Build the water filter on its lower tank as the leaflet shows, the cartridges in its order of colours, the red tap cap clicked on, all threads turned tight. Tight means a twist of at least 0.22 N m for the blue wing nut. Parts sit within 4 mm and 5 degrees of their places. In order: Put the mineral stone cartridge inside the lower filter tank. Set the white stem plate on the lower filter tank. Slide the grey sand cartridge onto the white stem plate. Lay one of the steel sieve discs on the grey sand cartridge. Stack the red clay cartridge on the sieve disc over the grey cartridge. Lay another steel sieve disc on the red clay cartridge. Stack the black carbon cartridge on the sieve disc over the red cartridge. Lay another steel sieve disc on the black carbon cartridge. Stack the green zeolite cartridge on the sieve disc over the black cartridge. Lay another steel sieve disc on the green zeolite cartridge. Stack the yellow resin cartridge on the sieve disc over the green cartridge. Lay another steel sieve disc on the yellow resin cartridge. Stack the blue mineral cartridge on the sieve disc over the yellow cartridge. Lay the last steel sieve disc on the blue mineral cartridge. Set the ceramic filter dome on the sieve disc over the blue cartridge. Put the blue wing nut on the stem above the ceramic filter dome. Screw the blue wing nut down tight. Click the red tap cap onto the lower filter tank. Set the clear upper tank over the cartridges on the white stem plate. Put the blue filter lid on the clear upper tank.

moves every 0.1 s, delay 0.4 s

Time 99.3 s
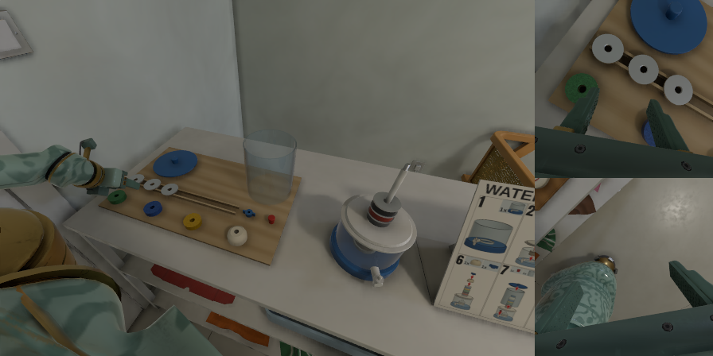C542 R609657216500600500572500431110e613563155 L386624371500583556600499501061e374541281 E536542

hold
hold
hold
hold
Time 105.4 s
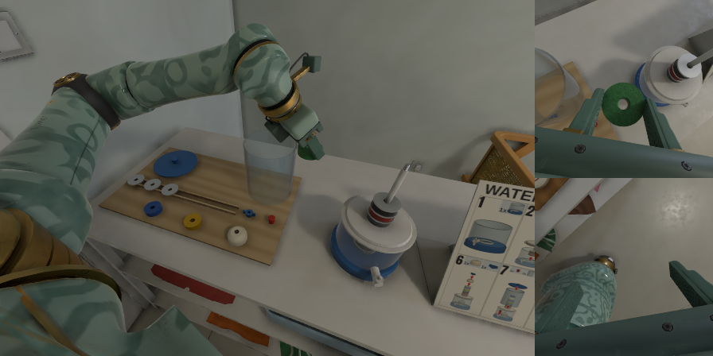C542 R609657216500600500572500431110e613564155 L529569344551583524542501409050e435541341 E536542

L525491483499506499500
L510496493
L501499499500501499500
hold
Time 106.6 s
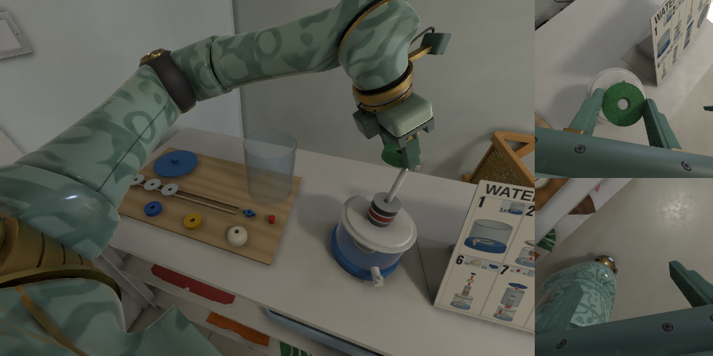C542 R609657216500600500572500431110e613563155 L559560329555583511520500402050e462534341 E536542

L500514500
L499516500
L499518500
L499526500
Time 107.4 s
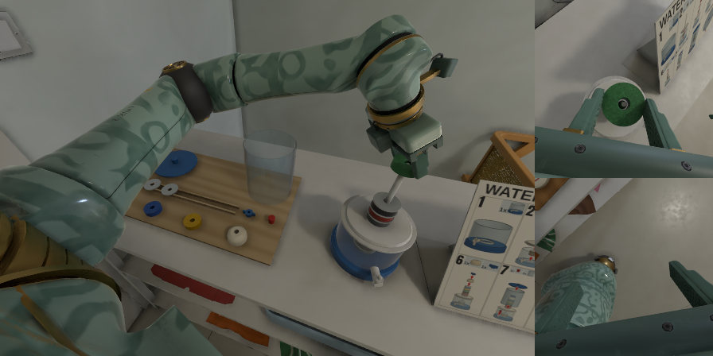C542 R609657216500600500572500431110e613563155 L566570331555583512521500402050e467541340 E536542

L499519499
L499508500
hold
hold
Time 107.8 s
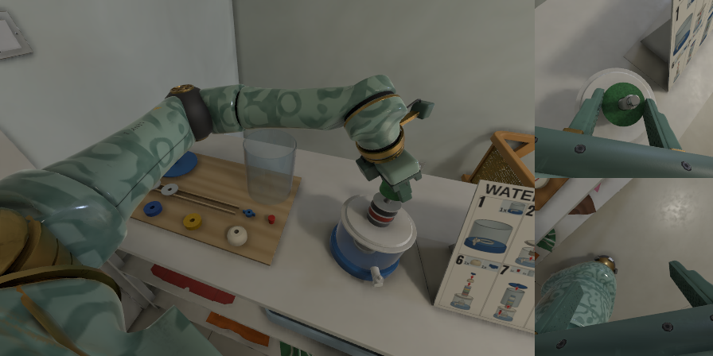C542 R609657216500600500572500431110e613563155 L565587331555583512521500402050e466550341 E536542

L500501500500500500515
hold
hold
hold
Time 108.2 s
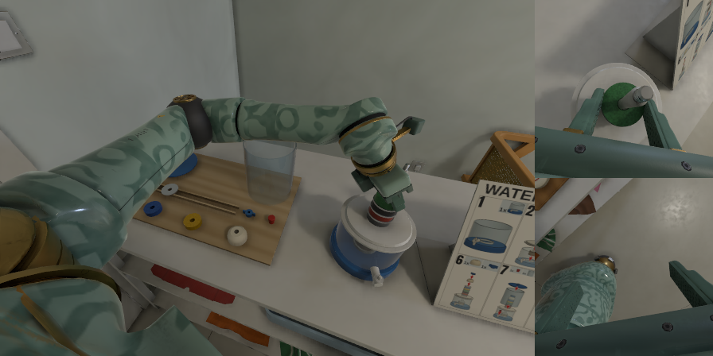C542 R609657216500600500572500431110e613563155 L565590331555582512521500402050e466552341 E536542

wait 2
L498497499
L489486498
L477476499
L463481503
L452492510
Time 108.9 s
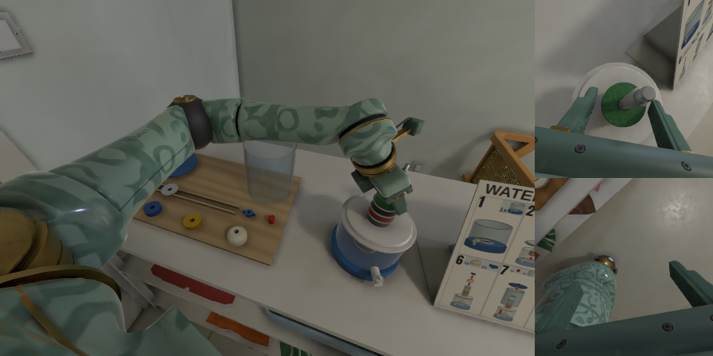C542 R609657216500600500572500431110e613563155 L565591331555583512521500402065e465552340 E536542

L446504515499499500500
L444513518
L443517520500499501500
L442517520
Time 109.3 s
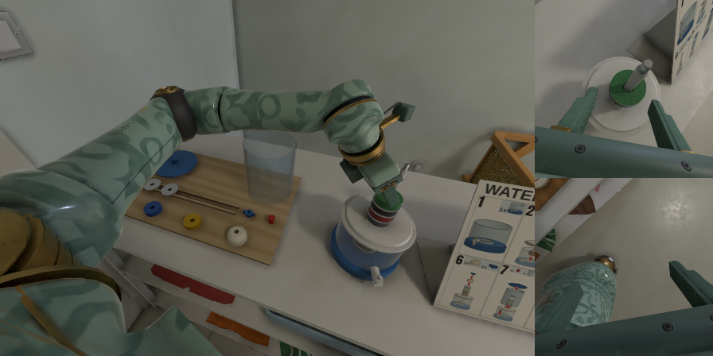C542 R609657216500600500572500431110e613563155 L556584331555582512521500402065e456548342 E536542

L443517519
L443517520500499500500
L444517520
L444516519
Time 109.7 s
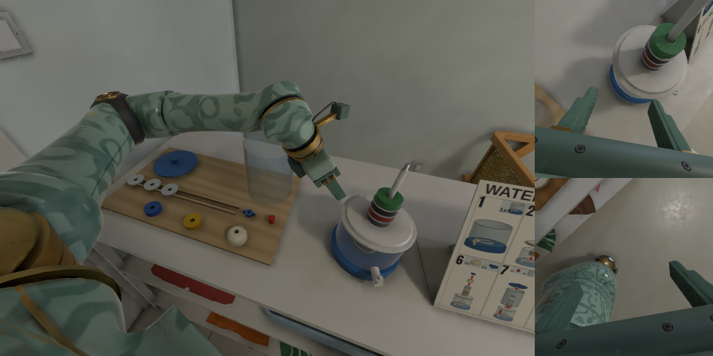C542 R609657216500600500572500431110e613563155 L532588339555582513522500402065e431551340 E536542

L445516519499499501500
L444517520
L444517520500499500500
L444516519500499500500
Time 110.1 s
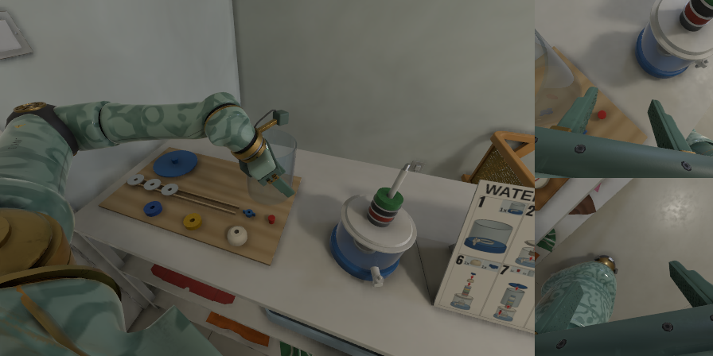C542 R609657216500600500572500431110e613563155 L508595347555582514523500403065e406550329 E536542

L443517520500499501500
L444517520500499501500e484495479
L444516520e488498482
L444516519e491496485
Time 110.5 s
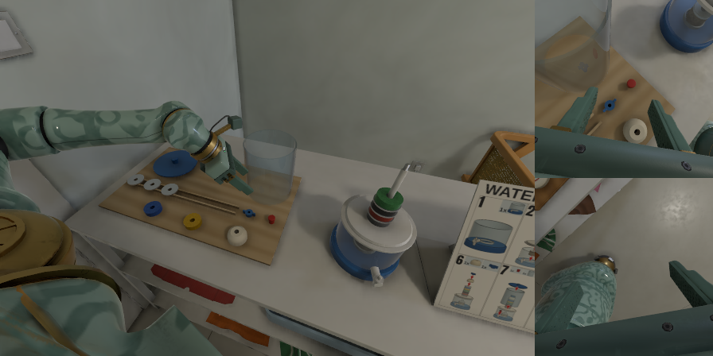C542 R609657216500600500572500431110e613563155 L483603356555582514524500403065e391545315 E536542

L443517519500499501500
L444517520
L445516520
L444516519500499500500
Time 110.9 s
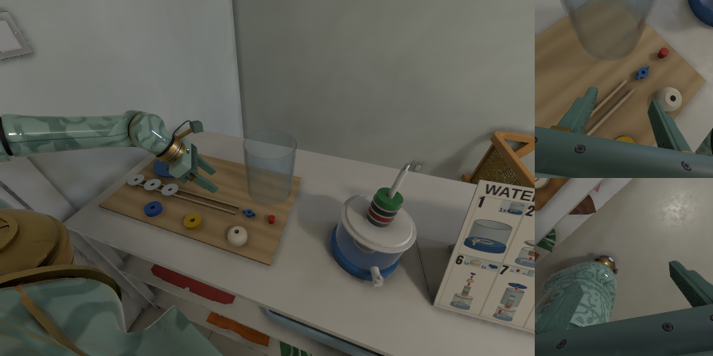C542 R609657216500600500572500431110e613564155 L459610364555582514526500403065e383542305 E536542

L447516518
L450515517
L460512514501500501500
L472508510
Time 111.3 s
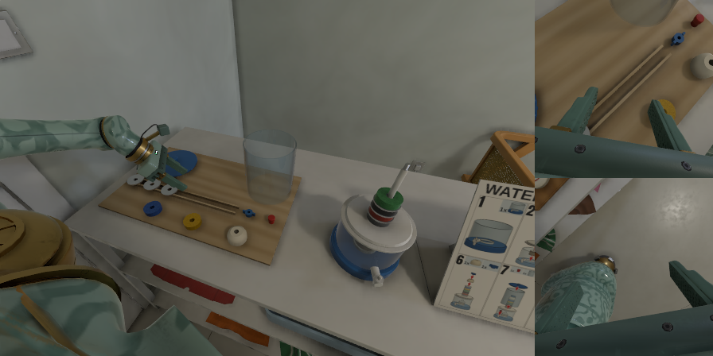C542 R609657216500600500572500431110e613563155 L434617373555582515527500404065e382541303 E536542

L486504505
L496501502500499501500
hold
hold
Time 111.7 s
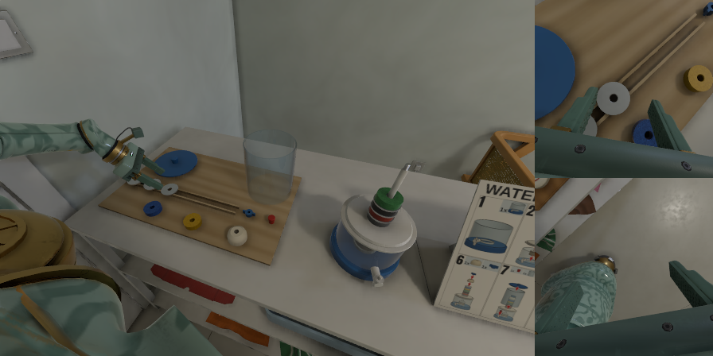C542 R609657216500600500572500431110e613563154 L413623380555582516528500404065e385544308 E536542

L505509500
L510518501500501500500
L512520502
L511518502
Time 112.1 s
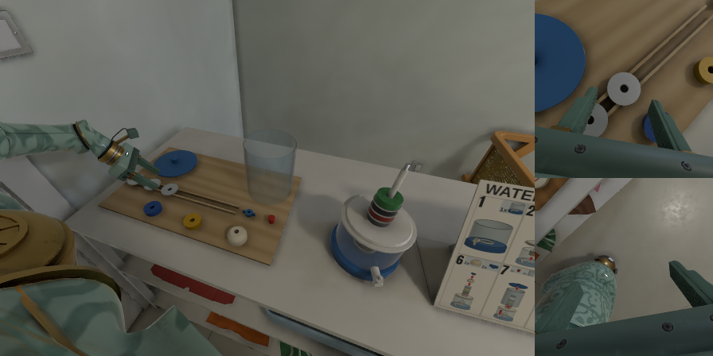C542 R609657216500600500572500431110e613563155 L409624381554583516528500404065e386545309 E536542

L510515501
L509513502
L505508501
hold
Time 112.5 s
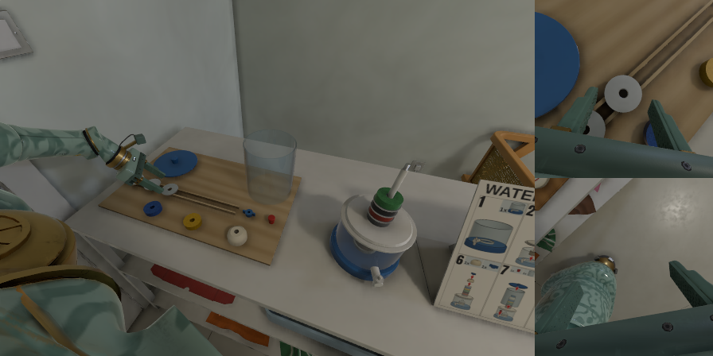C542 R609657216500600500572500431110e613563154 L413630382554583515527500404065e388547312 E536542

hold
hold
hold
hold
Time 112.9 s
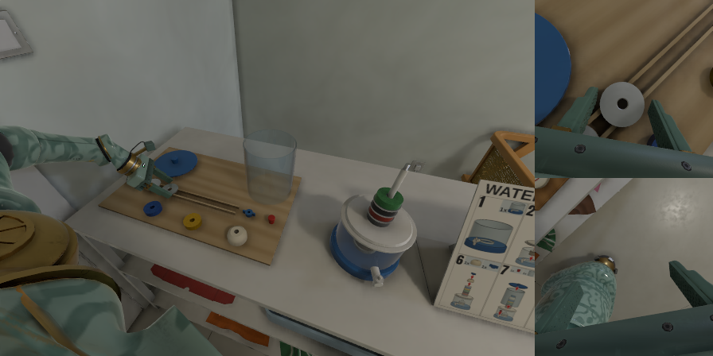C542 R609657216500600500572500431110e613563154 L416636383554583515527500404065e391550315 E536542

L500500500500500500460
L500500500500500500460
L500500500500500500460
L500500500500500500490
L502490499500500500490
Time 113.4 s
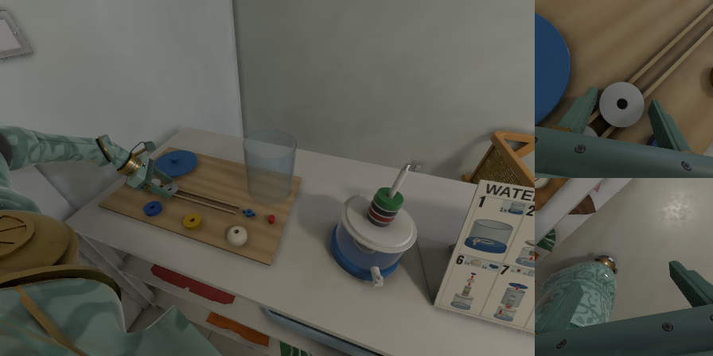C542 R609657216500600500572500431110e613563155 L416636383554583515527500404065e391550315 E536542

L505473498500500500490
L517462493
L535463485
L548468480500501499500e487491482
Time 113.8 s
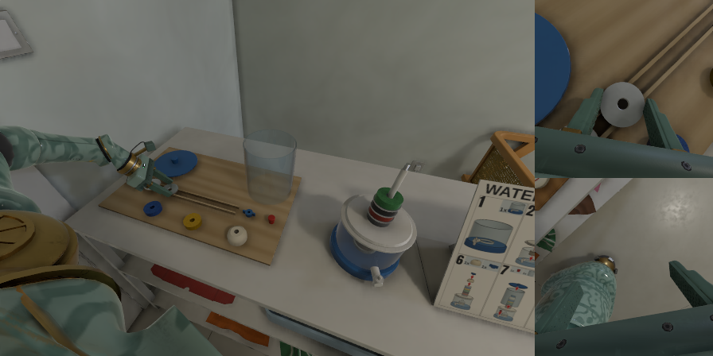C542 R609657216500600500572500431110e613563155 L416636383554583515527500404052e391550315 E536542

L554471479e491496486
L556472478500501499500
L555473477
L555473477500501499500
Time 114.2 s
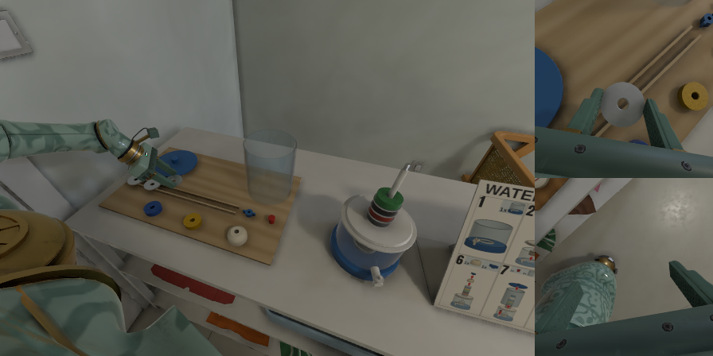C542 R609657216500600500572500431110e613563155 L427621378554583516528500404052e385544308 E536542

L555473478500502499500
L555474478
L555474477
L555473477499501499500
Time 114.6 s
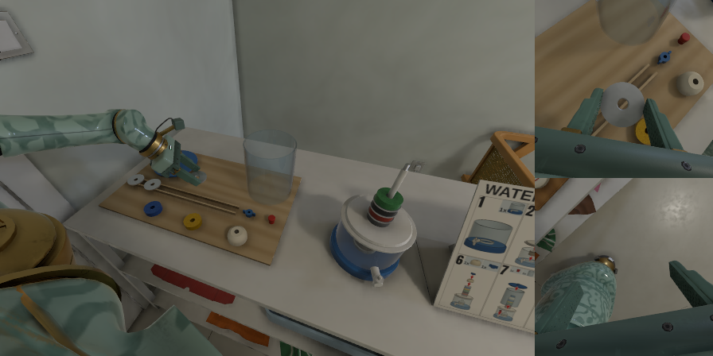C542 R609657216500600500572500431110e613563155 L454608368554583515526501403052e383542304 E536542

L555473477
L556473478500501500500
L555473478500501500500
L554473478e539504534
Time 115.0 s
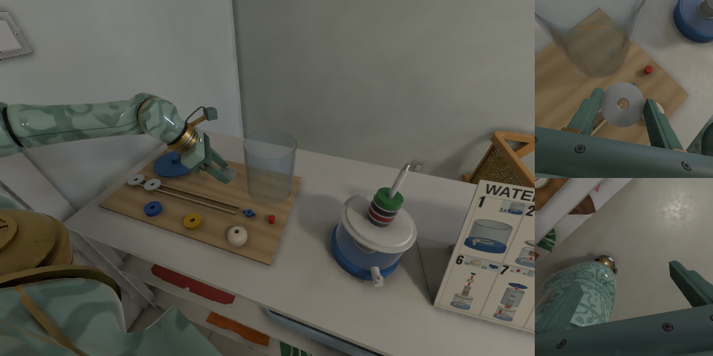C542 R609657216500600500572500431110e613563155 L475598359555583515525501403052e386543309 E536542

L555473477e545500534
L555473477500501500500e550496532
L555474477
L555474478500501499500
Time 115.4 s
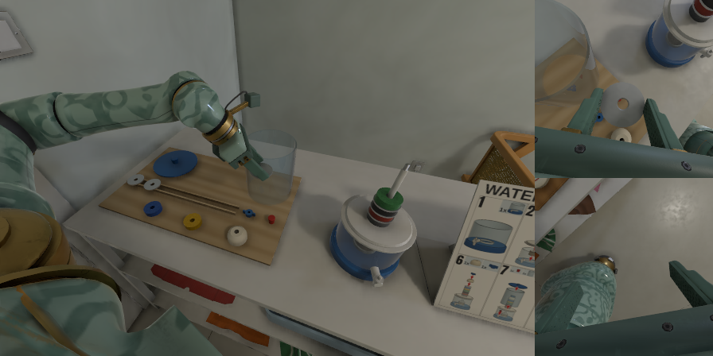C542 R609657216500600500572500431110e613563155 L503585348555583513523500403052e403547326 E536542

L555473478500501499500
L554473478
L552475478501501500500
L545478480
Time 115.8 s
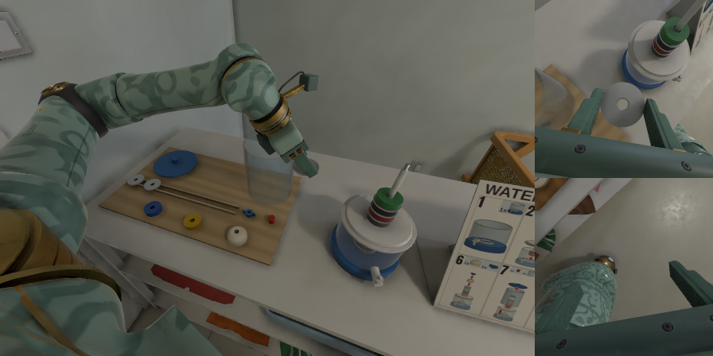C542 R609657216500600500572500431110e613563155 L524575340554583513522500403052e420545337 E536542

L533483486500501499500
L520489492
L508495496
hold
